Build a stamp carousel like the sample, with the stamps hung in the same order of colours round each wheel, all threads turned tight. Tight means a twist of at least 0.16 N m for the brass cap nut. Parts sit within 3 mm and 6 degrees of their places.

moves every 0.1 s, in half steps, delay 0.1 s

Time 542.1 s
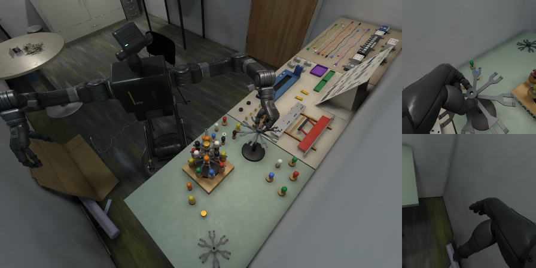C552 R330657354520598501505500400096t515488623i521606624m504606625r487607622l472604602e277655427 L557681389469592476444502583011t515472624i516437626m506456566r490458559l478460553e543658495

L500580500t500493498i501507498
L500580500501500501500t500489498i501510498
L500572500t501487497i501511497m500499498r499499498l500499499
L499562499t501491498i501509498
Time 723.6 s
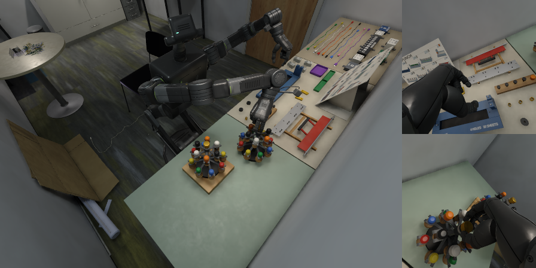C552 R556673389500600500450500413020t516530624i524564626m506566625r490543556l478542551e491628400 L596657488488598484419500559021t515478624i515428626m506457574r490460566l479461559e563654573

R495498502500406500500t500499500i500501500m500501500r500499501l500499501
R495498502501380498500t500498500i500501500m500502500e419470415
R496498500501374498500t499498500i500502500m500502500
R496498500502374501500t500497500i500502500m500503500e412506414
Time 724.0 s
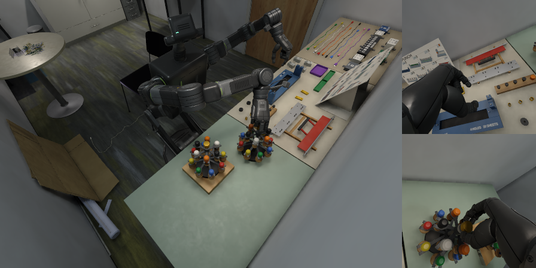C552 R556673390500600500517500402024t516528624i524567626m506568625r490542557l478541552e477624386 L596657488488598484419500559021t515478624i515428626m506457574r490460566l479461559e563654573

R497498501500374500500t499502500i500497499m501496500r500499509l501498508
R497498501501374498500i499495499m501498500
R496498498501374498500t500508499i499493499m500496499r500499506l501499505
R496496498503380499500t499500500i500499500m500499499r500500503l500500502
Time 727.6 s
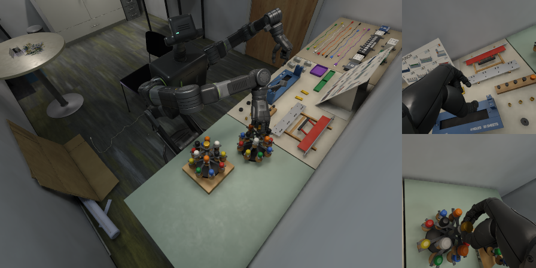C552 R556674389500600501486501401020t515530624i524564625m506566625r490540558l479540553e483626391 L596657488488598484419500559021t515478624i515428626m506457574r490460566l479461559e564654572

R495498502499556502500t500504499i500498499m500498499r500500499
R495498502500468500500t500499500i500500499m500500499r500500501l500500501
R493496501501398498500t500498500i500501500m500500499
R493496501501376498500t500497500m500501500
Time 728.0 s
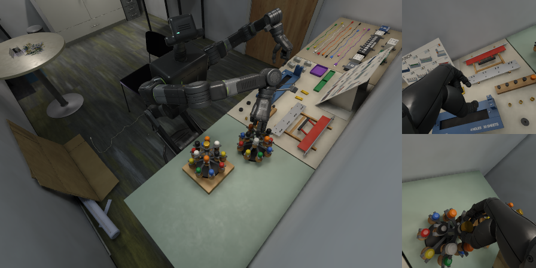C552 R556674389500600500487500401023t516528624i524566625m506567625r490540558l479540553e483625391 L596657488488598484419500559021t515478624i515428626m506457574r490460566l479461559e564654572

R496498500500372500500t499498500i500502500m500502500r500500501
R499500502500372500500t499500500i499500500m500500501r500499505l500499505
R499498502500372500500i500499500m500501500r500500507l500499506
R496498500503374499500t500505500i500497500m500498500r500500505l500499504
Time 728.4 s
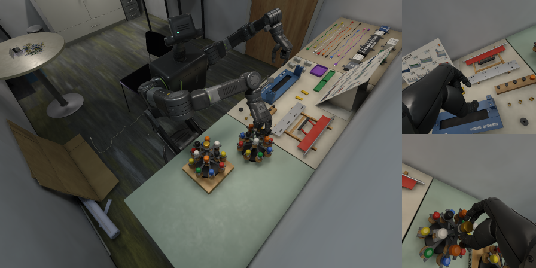C552 R556674390499600500565501424025t515527624i523567625m506568625r491540563l478539557e467626376 L596657488488598484419500559021t515478624i515428626m506457574r490460566l479461559e564654573

R495496497501376498500t501509498i500495499m500496498r499501500l501500499
R496498498501384498500t501511497i499494498m500494498r500500497
R499496497501424498500
R499496497501502498500r500500497l501500498
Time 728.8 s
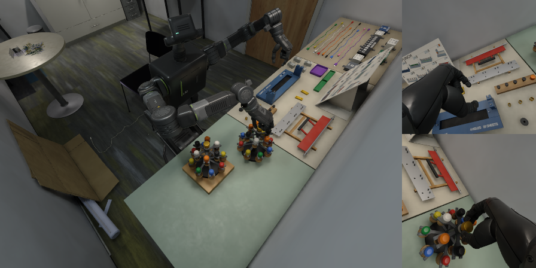C552 R556674390499600500599501487020t516530624i524564625m506566624r490540562l479539556e458636367 L596657488488598484419500559021t515478624i515428626m506457574r490460566l479461559e564654573

R498496499501572498500i499495499m500496499r500500497l501500498
R499496502499612497500l500500498
R498496499499622497500r500500497l500500498
R498498499498626499500
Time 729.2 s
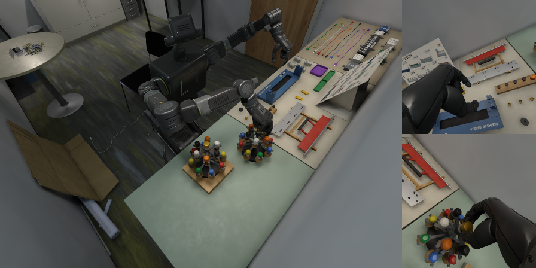C552 R556674390500600500575500434020t515530624i524564625m507566625r490540560l479539554e464628373 L596657488488598484419500558021t515478624i515428626m506457574r490460566l479461559e563654573

R498498499500626500500r500501497l500501498
R498496499500628500500
R497496501500628500500
R496496500499624502500t500510498r499501499l500501499
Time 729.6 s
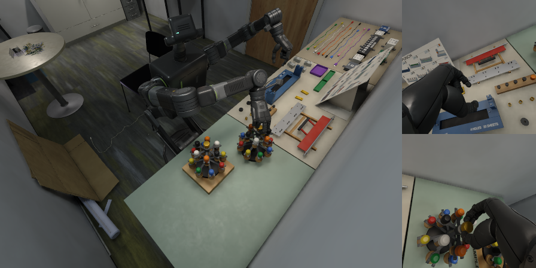C552 R556674390500600501500501400020t515530624i524564625m507566625r491541557l479540552e481625388 L596657488488598484419500558021t515478624i515428626m506457574r490460566l479461559e564654572

R495498502499612502500e577518594
R495496502498576499500
R496496503498534499500r500502499l500501499
hold
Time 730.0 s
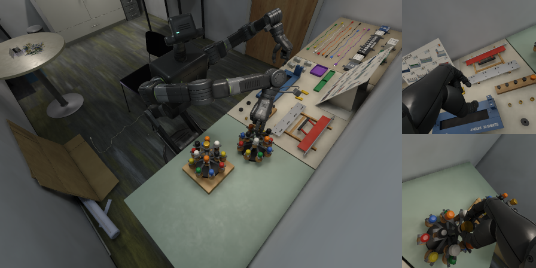C552 R556674389500600500448500414020t515531624i524565625m507567625r490542556l478541551e491628401 L596657488488598484419500559021t515478624i515428626m506457574r490460566l479461559e563654573

R495496502
hold
R495498502500476500500t500504499i500497499m500497499
R495498502500436500500t500499500i500499500m500499500e461490447
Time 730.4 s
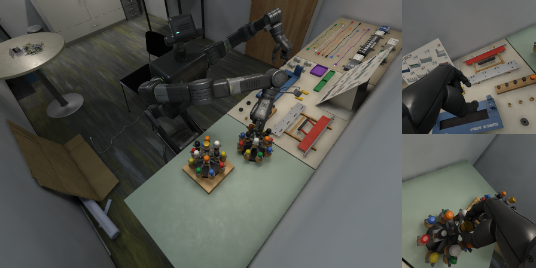C552 R556674389500600500451500413020t515531624i524565625m507567625r490543556l478542551e490628400 L596657488488598484419500559021t515478624i515428626m506457574r490460566l479461559e563654573

R495496502500402500500i500501500m500501500
R496498500502386501500t499498500i500502500m500502500e425478421
R496498500502384501500t499498500i500502500m500503500
R496500500502386501500t499497500i500503500m500503500e420506420
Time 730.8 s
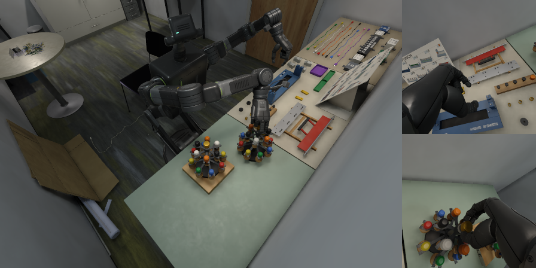C552 R556674390499600500517500401025t515528624i524567625m507569625r490543556l478542551e477624386 L596657488488598484419500559021t515478624i515428626m506457574r490460566l479461559e564654573

R496498500501386498500t499500500i500496500m500495500r500497510l501497509
R496498498501386498500t500500501m500495500
R496496498501386498500t500500501r500498509
R497496501503386499500t500502500i499499500m500500499
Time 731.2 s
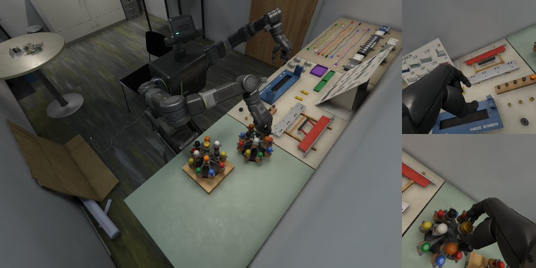C552 R556674389499600500579501439023t515527625i524565626m507566625r490540565l479539559e463629372 L596657488488598484419500559021t515478624i515428626m506457574r490460566l479461559e564655572

R497498501501430498500t501507498i499498499m500498499r500500499l500500499
R497498501501510498500t501511496i499495498m499496498r500500497l500500497
R497498501501578498500t501511497l501500497
R499498502500608500500t500507498r500500497l501501497
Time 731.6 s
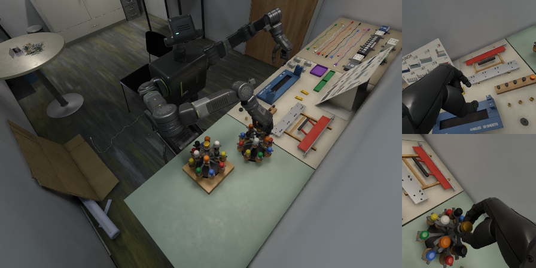C552 R556674390499600500584501446021t515529624i524564625m506566625r490540563l479539557e462630371 L596657488488598484419500559021t515478624i515428626m506457574r490460566l479461559e564655573

R499496502498614499500t501508498m500496499r500500497
R498496499498614499500t502509498i499495499m500495499l500500498
R498496499498614499500t502510498i499494499r500500497l500500498
R497496501500614500500l500500498
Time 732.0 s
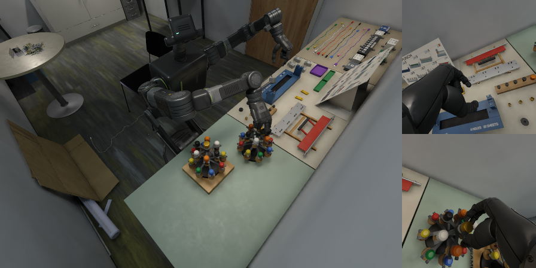C552 R556674389500600500525500403020t514529624i524564625m506565625r490540560l479540555e476625383 L596657488488598484419500559021t515478624i515428626m506457574r490460566l479461559e564655572

R497498501500614500500r500501497l500501498
R497498501500614500500m500495498l500501498e580518591
R496498503499568502500t501505499i499497499m500497499r500500499l500500499
R496498503499488502500t500500499i500501500m500500501r500499501l500499501
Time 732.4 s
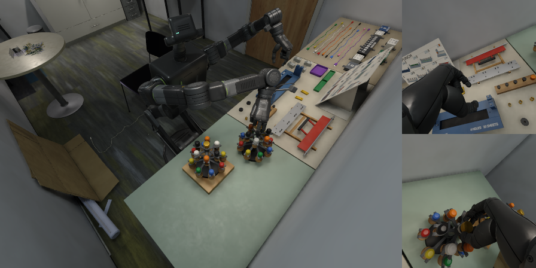C552 R556674389500600500459500409020t514530624i524564626m506566625r490541558l478541552e489628398 L596657488488598484419500559021t515478624i515428626m506457574r490460566l479461559e563654573

R496498500500420500500t500498500m500501500
R494498499503390499500t500497500i500501500m500501500
R496498500503386499500t500497500i500502500m500502499
R497498501502388501500t500497500i500503500m500503500e424510422
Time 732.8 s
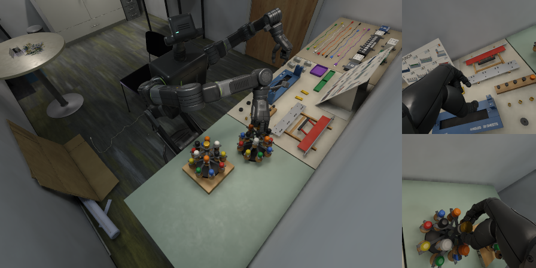C552 R556674390500600500527500404026t514526624i524567626m506568625r490540559l478539554e477624385 L596657488488598484419500559021t515478624i515428626m506457574r490460566l479461559e563654573

R497498501500388500500t501500500i500498500m500499500r500500507l501500506
R496498500500388500500t501506499i499495499m500496499r500501506l501500505
R496496500501386498500t501502501i500497500m500498500r500501506l500500505
R496496500501386498500t500499500l500500502
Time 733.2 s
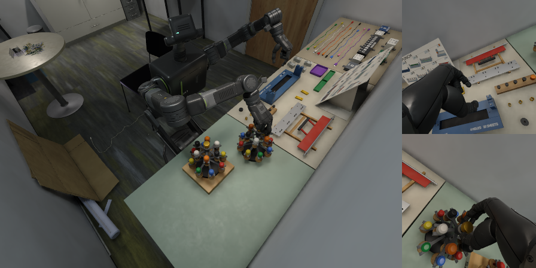C552 R556674390499600500580501440022t515528624i524565625m506567625r490540565l479539559e463629372 L596657488488598484419500559021t515478624i515428626m506457574r490460566l479461559e564654573

R496498498501432498500t500502499i500497499m500499499
R496500498501512498500t500508498i499495499m500496499r500500497l500500497
R499500502503578499500t501510497i499494498m500495498l501500497
R499498502500608500500t501506499i499496499m500498500
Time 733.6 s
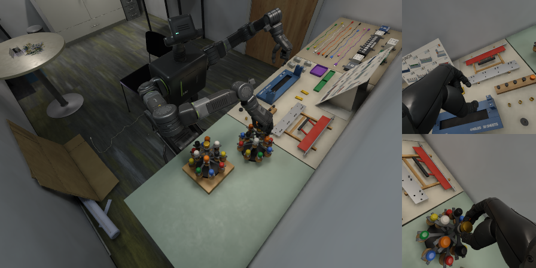C552 R556674390500600500584500446021t514529624i524564625m506566625r491540564l479539557e462630371 L596657488488598484419500559021t515478624i515428626m506457574r490460566l479461559e563654573

R499498502500614500500t502506499i499495499m500497499r500500497l501501498
R498498499498616499500t502507499m500496499l500500498
R498498499500614500500t503508498r499500497l500500498
R497498501500614500500t503509498i499494498r499500497l500500498
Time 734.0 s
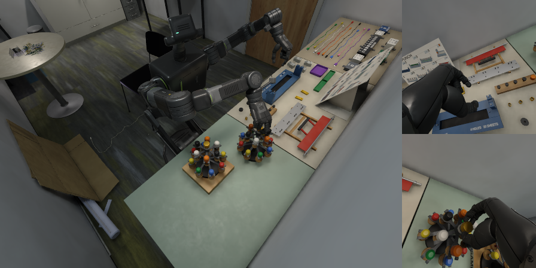C552 R556674389500600500525500403021t514529624i524564625m506566625r490540561l479540555e476626383 L596657488488598484419500559021t515478624i515428626m506457574r490460566l479461559e564654573

R497498501500614500500l500501498
R497498501499614502500r500501497l500501498e584520593
R496498503499570502500t501504499i500497499m500498499r500500499l500500499
R496498503500490500500t499500500i500500501m500500501r500500501l500499501
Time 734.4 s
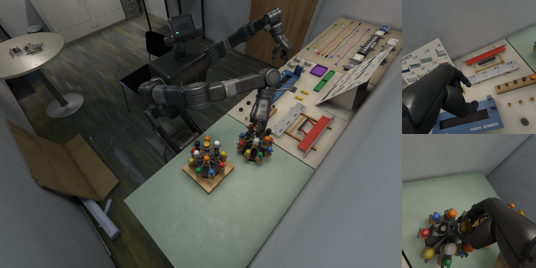C552 R556674389500600500459500409021t515530624i524564625m506566625r490541558l478540553e489628397 L596657488488598484419500559021t515478624i515428626m506457574r490460566l479461559e563654573

R495498502500422500500t500498500i500501500m500501500l500500501
R494498499502392501500t500497500i499501500m500501500l501500501
R496498500502386501500t500497500i500502499m500502499l501500501
R497498501502388501500t500497500i500502500m500503500
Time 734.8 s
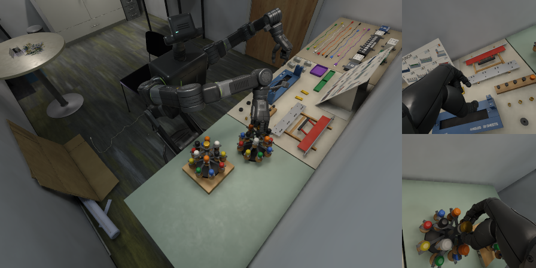C552 R556674389499600500517500402025t514527624i524566626m506568625r490540559l479540554e477624385 L596657488488598484419500559021t515478624i515428626m506457574r490460566l479461559e563654573

R497498501501388498500t501499500i500499499m501500500r500500507l500499506
R496498500501388498500t501505500i499496500m500497500r500500506l500499505
R496498498501388498500t500501501i500498500m500498500r500500505
R496498498501388498500t500503500i500497500m500495500
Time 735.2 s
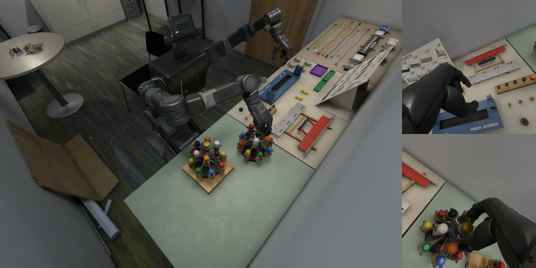C552 R556674390499600500580500440023t515528624i524565626m506567625r490540565l478539559e463628372 L596657488488598484419500559021t515478624i515428626m506457574r490460566l479461559e563654573

R496498498501432498500i500499500m500499500
R496498498501510498500t500506498i499497499m500498499r500500499l500500499
R499498502502578501500t501509497i499495498m500497498r500500497l501500497
R499498502500610500500m500496498
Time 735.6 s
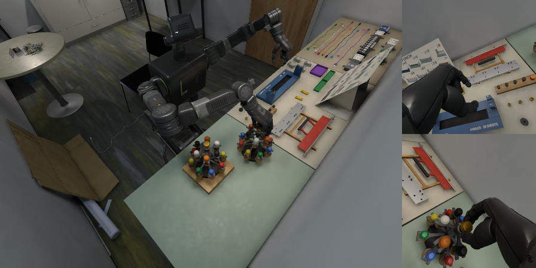C552 R556674390500600500584500446021t514529624i524565625m506566625r490540565l478539558e462630371 L596657488488598484419500559021t515478624i515428626m506457574r490460566l479461559e563654573

R500496500500614500500t502509498i499494498m500495498r500500497l501501497
R498496499500616500500r500500497l501501497
R496496498500614500500i499495499m500494499
R496496498498616499500r500500497l500500498
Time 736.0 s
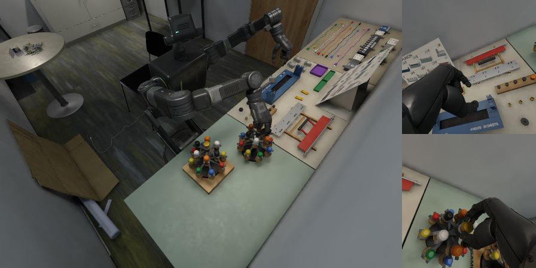C552 R556674390500600501525501403020t515530623i524564625m506566625r490540561l479540554e476625383 L596657488488598484419500559021t515478624i515428626m506457574r490460566l479461559e563654573

R497496501497614501500r500501497l500500498
R497498501499614502500
R496498503500590500500e564516580
R496498503500550500500r500501498l500501499
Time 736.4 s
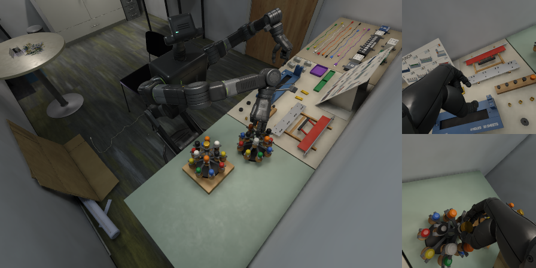C552 R556674389500600500451500413020t515530624i524564625m507566626r490541558l479540553e490628399 L596657488488598484419500559021t515478624i515428626m506457574r490460566l479461559e563654573

hold
R495498502
Rm499494497r499501499l500501499
Rt501506499i499496499m499496498
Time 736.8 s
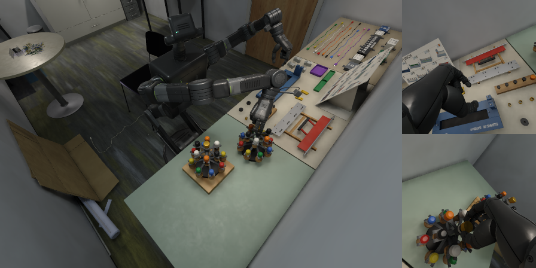C552 R556674389500600500448500414020t516530624i524564625m506566625r490542556l478541551e491628401 L596657488488598484419500559021t515478624i515428626m506457574r490460566l479461559e563654573

Rt500502500i500499500m500499500r500501500
Rt500499500i500501500m501501501r501499500l500499501
Rt500499500i500501500m501502501
Rt499498500i500502500m500502500
Rt499498500m500502500
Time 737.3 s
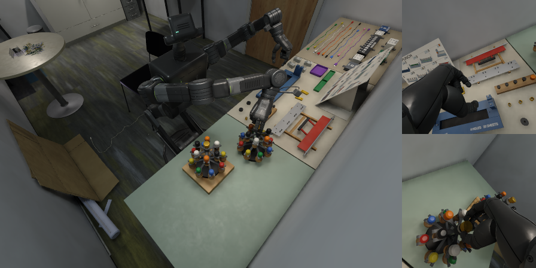C552 R556674390500600500449500414025t515528624i524568626m507569626r491541556l478540552e491628401 L596657488488598484419500559021t515478624i515428626m506457574r490460566l479461559e563654573

Ri500501500
Rt500499500m500501500
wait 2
Rt500498500i500501500m500502500
R496498500498498495500t500494500i500505499m500505499r499500503l501499502
R496498500495494488500t500494500r499499503l501498503
R493498501491488479500i500504500r499499507l501499505
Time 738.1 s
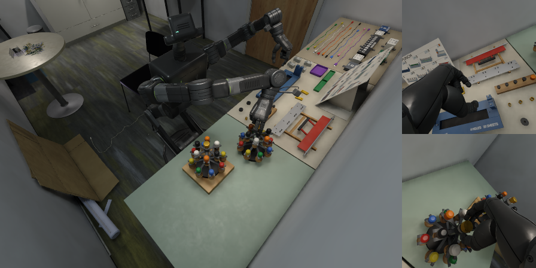C552 R556674390503600499450500413035t515522624i524572625m507573625r490541559l479539554e489627399 L596657488488598484419500559021t515478624i515428626m506457574r490460566l479461559e563654573

R493498501489484474500t500498500m500501500e460484456
R490496501488482468500t500499500r500500504
R490496501489482467500r500500502l500500502
R490496501489482467500r500500502
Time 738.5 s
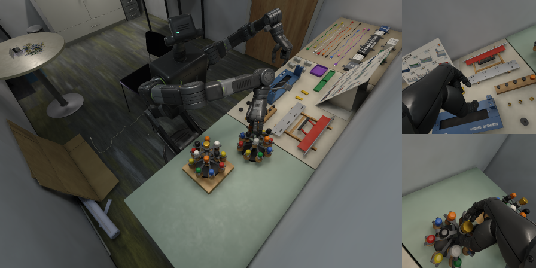C552 R556674390523597492461502408038t515521624i524573625m507574625r490540564l479539558e481624390 L596657488488598484419500559021t515478624i515428626m506457574r490460566l479461559e564654572

R490500501488482468500r500500502l500500502e456480467
R493500501488484468500e463488471
R493500501488484471500
R493500501490486476500
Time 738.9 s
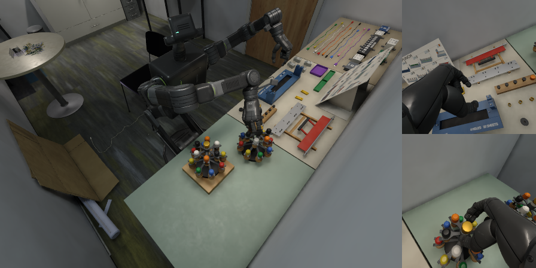C552 R556674390543589488471501404038t515521624i524573625m507574625r490540566l478539559e473621383 L596657488488598484419500559021t515478624i515428626m506457574r490460566l479461559e563654573

R494500499493490483500
R496498500
hold
hold
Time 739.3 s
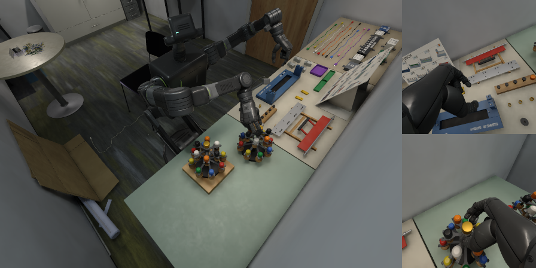C552 R555674390551585488476500403038t515521624i524573625m507574625r490540566l478539559e470621381 L596657488488598484419500559021t515478624i515428626m506457574r490460566l479461559e563654573

hold
R496498500t500502500i500497500m500497500
Rt500504500i500495500m500495500
Ri500495500
Rt500503500i500495500m500495500
Rt500503500i500495500m500495500
